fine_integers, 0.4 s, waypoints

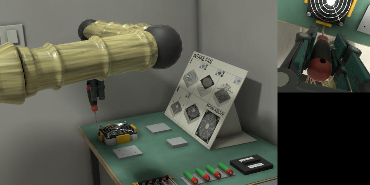R 666 210 186, 0 0 -100, -28 -96 0, 31. Base. Camera -109 -1119 631, 57 78 -28, 80 -60 -6
66637,21039,18649,-31073,4429,-63,3090,0,0,0

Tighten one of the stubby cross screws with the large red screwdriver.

66254,20349,21829,-31428,-857,-79,0,2,0,-2
